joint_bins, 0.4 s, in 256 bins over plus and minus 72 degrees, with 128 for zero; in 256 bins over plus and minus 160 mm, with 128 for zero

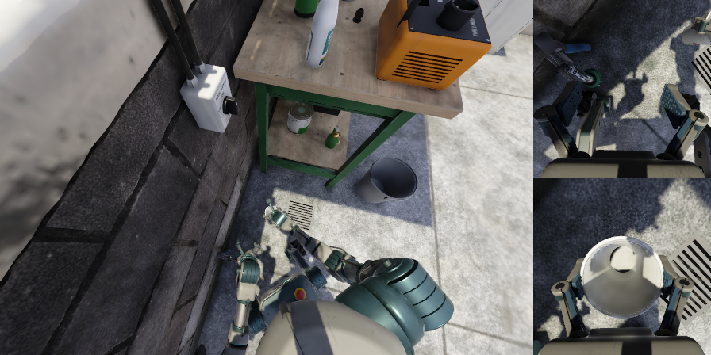R joints 27 2 -18 71 -7 -47 22, 490 -152 169, 38 0 -93, 1 -100 0, 78. L joints 13 10 -39 118 -15 -83 40, 369 69 339, 35 0 -94, 0 -100 0, 96. Torso joints 43. Base. Head -30 69. Camera 341 -28 1276, 31 -18 -93, -51 -86 0

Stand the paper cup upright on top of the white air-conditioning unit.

115 134 130 171 133 100 123 207 128 128 128 128 128 128 128 255 128 128 128 128 128 128
